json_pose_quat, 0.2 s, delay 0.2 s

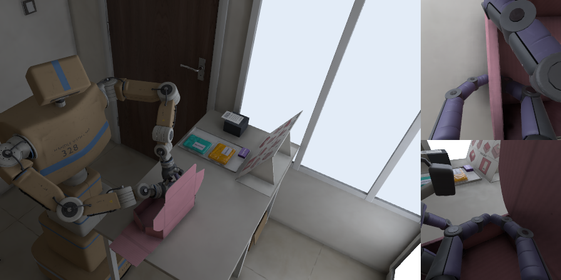R 554 144 95, 47 78 -41, 86 -51 0, 0, tips 0 -8 145, 0 6 145. L 490 160 20, 37 -11 -92, -11 -99 8, 4, tips 0 11 144, 0 -9 144. Base. Camera 1019 -741 1297, -29 69 -66, 88 47 10
{"right": {"position": [0.554, 0.144, 0.095], "rotation": [0.270, -0.730, -0.412, -0.473], "gripper": 0.000, "thumb": [0.000, -0.008, 0.145], "index": [0.000, 0.006, 0.145]}, "left": {"position": [0.490, 0.160, 0.020], "rotation": [0.049, 0.979, -0.048, 0.191], "gripper": 0.004, "thumb": [0.000, 0.011, 0.144], "index": [0.000, -0.009, 0.144]}, "base": [0.000, 0.000, 0.000]}

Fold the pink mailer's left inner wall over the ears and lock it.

{"right": {"position": [0.554, 0.144, 0.088], "rotation": [0.269, -0.730, -0.411, -0.474], "thumb": [0.000, 0.002, 0.141], "index": [0.000, -0.008, 0.138]}, "left": {"position": [0.489, 0.160, 0.019], "rotation": [0.050, 0.979, -0.048, 0.191], "gripper": 0.001, "thumb": [0.000, -0.002, 0.138], "index": [0.000, 0.004, 0.139]}}
